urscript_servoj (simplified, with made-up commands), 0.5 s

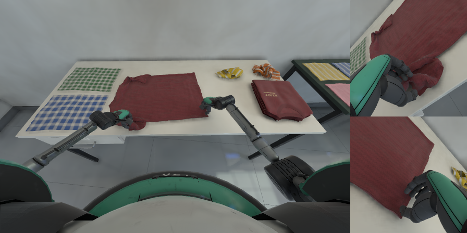R joints 19 24 -27 81 23 -51 9, 539 -195 820, 1 0 -100, 98 22 1, 28, tips 15 25 124, 21 69 126, 4 68 126, -12 69 121, -28 71 109. L joints 3 52 -30 106 24 -48 37, 432 270 833, -1 0 -100, -100 8 1, 30, tips 15 -24 124, 21 -70 126, 4 -69 126, -12 -70 122, -28 -72 109. Torso joints 374. Base. Head 0 54. Camera 82 0 1421, 56 0 -83, 0 -100 0
right: servoj([0.3397, 0.4258, -0.4637, 1.4201, 0.4095, -0.8977, 0.1619])
right: rq_move(180)
right: set_thumb([0.015, 0.025, 0.124])
right: set_index([0.021, 0.069, 0.126])
right: set_middle([0.004, 0.068, 0.126])
right: set_ring([-0.012, 0.069, 0.121])
right: set_little([-0.028, 0.071, 0.109])
left: servoj([0.0558, 0.9112, -0.5234, 1.8553, 0.4254, -0.8434, 0.6377])
left: rq_move(175)
left: set_thumb([0.015, -0.024, 0.124])
left: set_index([0.021, -0.070, 0.126])
left: set_middle([0.004, -0.069, 0.126])
left: set_ring([-0.012, -0.070, 0.122])
left: set_little([-0.028, -0.072, 0.109])
set_torso([0.374])
set_base([0.000, 0.000, 0.0000])
set_head([-0.0006, 0.9506])

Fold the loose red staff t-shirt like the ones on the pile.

right: servoj([0.3254, 0.4144, -0.4706, 1.3738, 0.4013, -0.8430, 0.1529])
right: set_thumb([0.015, 0.026, 0.124])
right: set_middle([0.004, 0.068, 0.125])
left: servoj([0.0365, 0.8594, -0.5458, 1.7858, 0.3645, -0.7835, 0.6401])
left: set_middle([0.004, -0.069, 0.125])
set_base([0.000, 0.000, -0.0001])
